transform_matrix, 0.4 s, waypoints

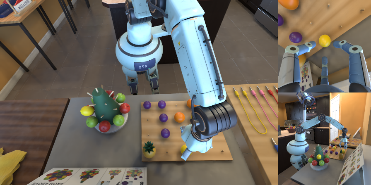R 618 24 867, 0 1 -100, 99 12 0, 55, tips 0 -36 147, 31 18 146, -31 18 147. Base. Camera 721 -166 1426, -60 10 -80, 25 97 -7
matrix: -0.118 0.993 0.002 0.618 0.993 0.118 0.007 0.024 0.007 0.003 -1.000 0.867; gripper: 0.055; thumb: 0.000 -0.036 0.147; index: 0.031 0.018 0.146; middle: -0.031 0.018 0.147
base: 0.000 0.000 0.000

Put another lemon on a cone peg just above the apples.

matrix: -0.118 0.993 0.001 0.618 0.993 0.118 0.008 0.025 0.008 0.002 -1.000 0.813; thumb: 0.000 -0.036 0.146; index: 0.030 0.017 0.146
